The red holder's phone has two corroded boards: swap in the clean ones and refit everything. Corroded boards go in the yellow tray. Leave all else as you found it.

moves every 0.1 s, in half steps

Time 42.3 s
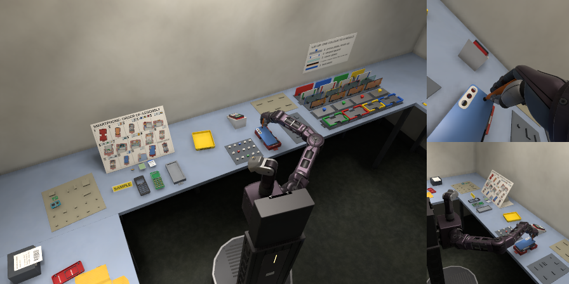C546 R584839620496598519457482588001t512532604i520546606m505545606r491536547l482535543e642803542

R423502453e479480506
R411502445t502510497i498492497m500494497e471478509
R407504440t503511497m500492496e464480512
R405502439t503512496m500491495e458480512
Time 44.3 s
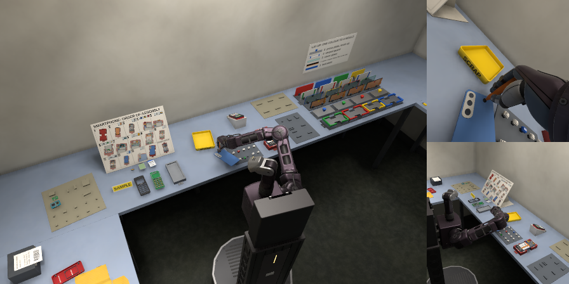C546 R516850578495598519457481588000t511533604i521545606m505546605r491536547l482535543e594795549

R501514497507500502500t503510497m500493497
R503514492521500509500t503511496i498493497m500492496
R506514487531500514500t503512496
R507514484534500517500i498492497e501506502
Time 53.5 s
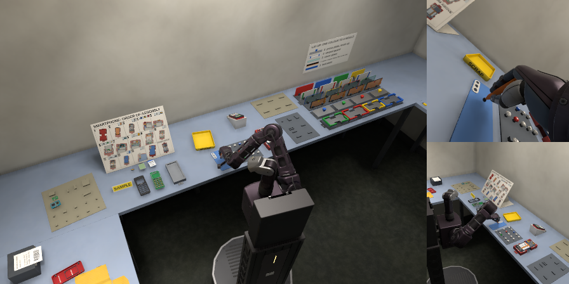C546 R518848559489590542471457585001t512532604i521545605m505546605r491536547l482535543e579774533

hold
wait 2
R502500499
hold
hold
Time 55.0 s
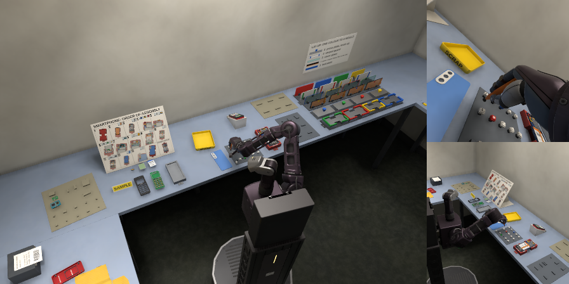C546 R535842573490593536467463587001t512532604i521545605m505546605r491536547l482535543e605775538

R582492566494496496500t503513495i497491496m500494497e616548517
R582492566492496497500e610554511
R582490566491496495500t502512496e598550502
R582490566493496494500m499494497e587548496
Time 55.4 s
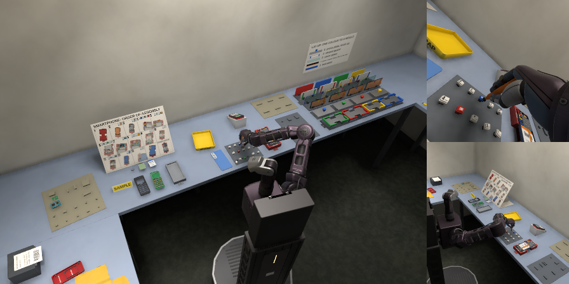C546 R551841587492595530463469588001t513532604i521546605m506545605r491536547l482535543e627785540

R579490564494496496500e572542491
R580492565494498496500
R580492567494496496500e551532486
R582492566494496496500e543534489
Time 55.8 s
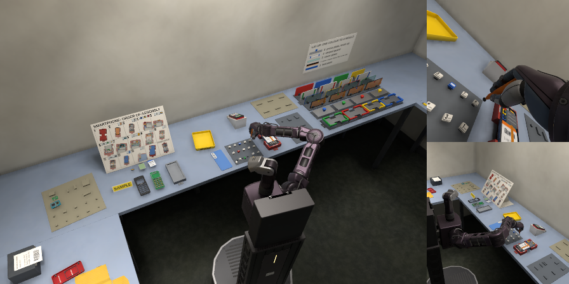C546 R567839600493596526460474588000t513532604i521545605m505545605r491536547l482535543e640792538

R581492565493496494500e534530493
R579492564493496494500e520520496
R570496558494496496500e511514500
R561504551494496496500
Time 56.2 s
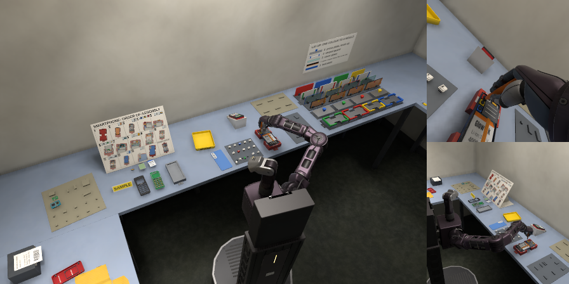C546 R583838613495598521457479588000t513532604i521545605m505545605r491536547l482535543e645797537

R544518536
R528530521
R512528508
R503518501t502508497i497493497m500496498
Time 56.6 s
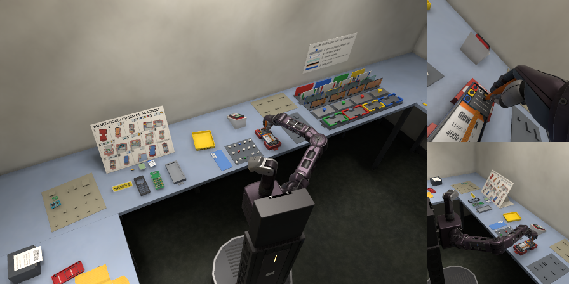C546 R590843619496598519456482588000t513532604i521545605m505545605r491536547l482535543e645801539

R499510498
R499508498t502509497i498492497
R499508498t502511497i498491497m500495498
Rt502512496m500494497
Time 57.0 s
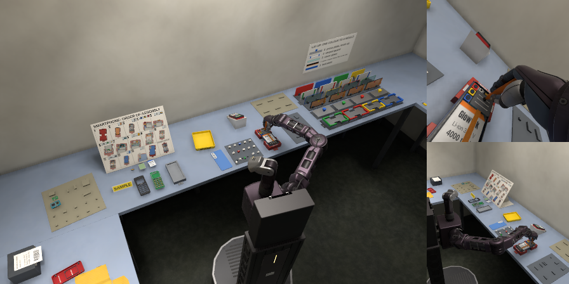C546 R590844619496598520456481588000t513533604i521546606m505545605r491536547l482535543e645801539

R499504498i497490496
R497500499
R497496499
R497492497
R499490496t501510497i497491497m500495498
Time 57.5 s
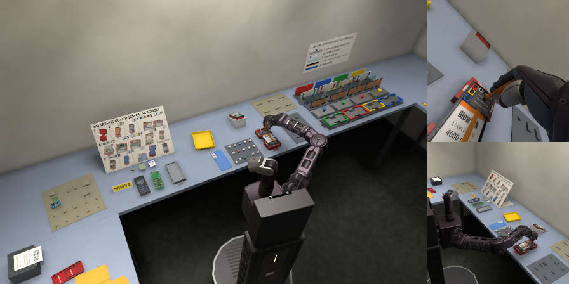C546 R590844619497598519456481588000t513532604i521546606m505545605r491536547l482535543e645801539

R497486497500500500500t501508497i497492497m500496498
R497480497t501510497i497491497m499495498
R497480499t501509497i498492497m499496498
R499482498i498494498m500495498
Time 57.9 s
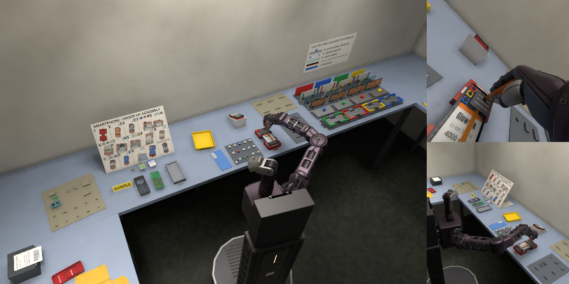C546 R590841619496598519456481588001t512532604i520546606m505545605r491536547l482535543e645800538

R499486498
R499490498
hold
hold
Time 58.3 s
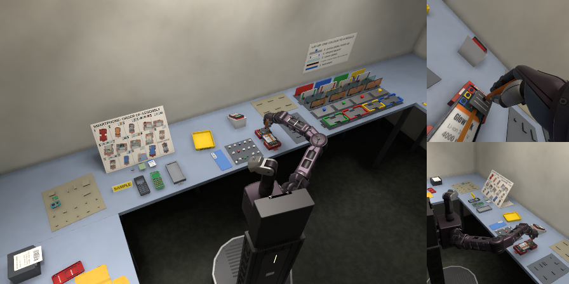C546 R590839619496598519456481588001t513532604i520546606m506545606r491536547l482535543e645799538

hold
R506502504
R516504513
R533506528500498500500
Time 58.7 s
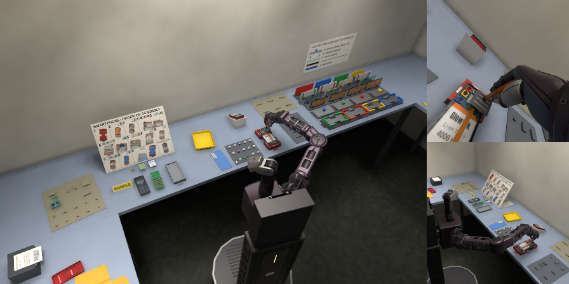C546 R592840621497598519456482588001t513532604i520546606m506545606r491536547l482535543e645800539

R547508542
R560512554500498500500
R566514558499498498500t500510496i498492497m499495497
R555526547t500511496
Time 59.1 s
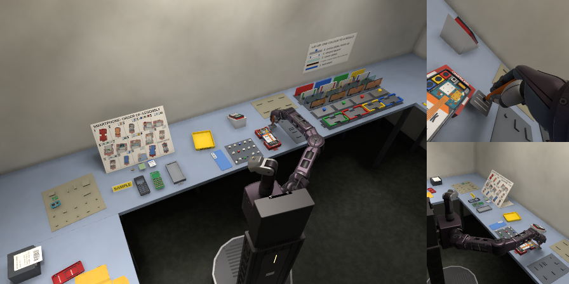C546 R604842631496598518455482587001t513532604i520546606m505545605r491536547l482535543e643805542

R539538534t501513495i498491496m499494496e485526517
R519544516m500494497e494522511
R506540504i498492497e500518506
R501530497t501508497i498494498m500496498e504512500
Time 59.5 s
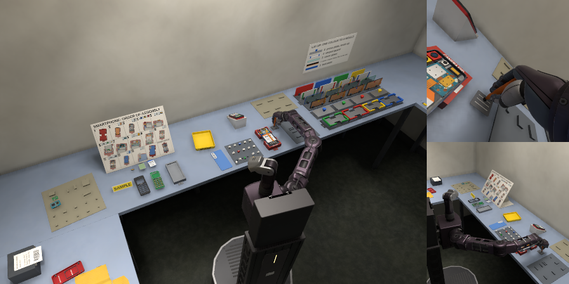C546 R608851635497598518454483587000t513532604i521546606m505545605r491536547l482535543e641810544

R499518498
R497510497
R499514496503500501500t501510497m500495498
R502514493513500506500t501511496i498493497m500495497
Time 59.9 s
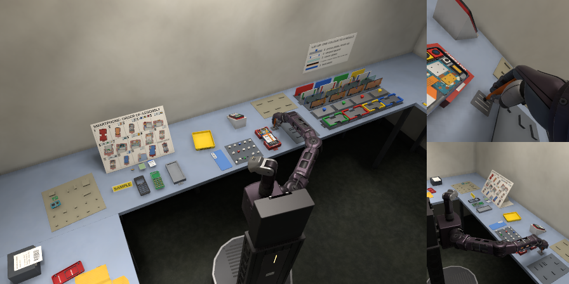C546 R608852635496598520455480587000t512532604i521545606m505545605r491536547l482535543e642811544

R506514489524500512500t502512496i497492497m500494497
R507514486533500517500
R507514484533500517500
R504514488521498511500
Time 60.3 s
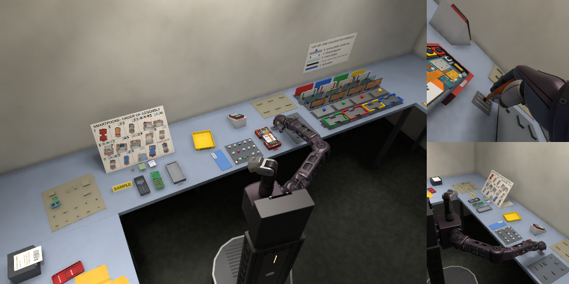C546 R609852633486590540458457580000t513533604i520547606m505545605r491536547l482535543e652813538

R500512494
R497504497
R497496499
R497490499
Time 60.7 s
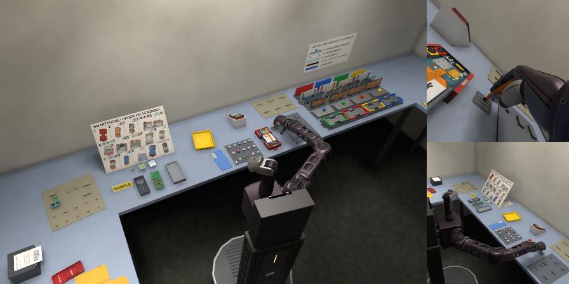C546 R609852632485590542458456579000t513533604i520547606m505545605r491536547l482535543e653814536

R497484499
R497482497t500508497i499492497m500496498
R499484496
hold
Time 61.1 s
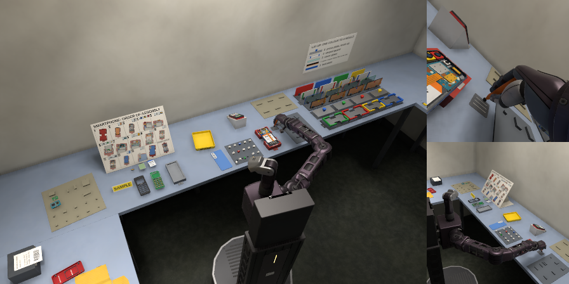C546 R609849632485590541458456579000t513532604i521546606m505545605r491536547l482535543e654813536

hold
hold
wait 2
R497498497
hold
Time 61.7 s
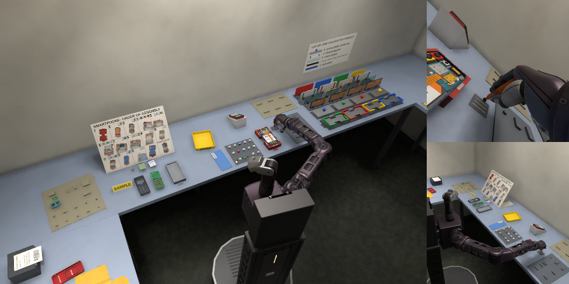C546 R609849632485590541458456579000t513532604i522546606m505545605r491536547l482535543e654813536

hold
hold
R496492491
R494484479497500499500e508482488
R488480458492502497500e516480481
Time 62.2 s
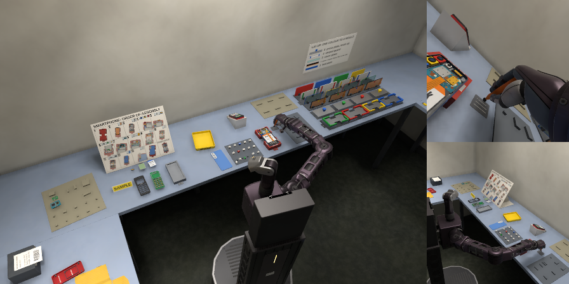C546 R608847630485590540458457580000t513532604i522546606m505545605r491536547l482535543e654812535

R482478438487502494500e523478472
R479478420484502493500
R476480411484500491500t500511496i497493497m500495498
R474482407484502491500t500512496i497492497
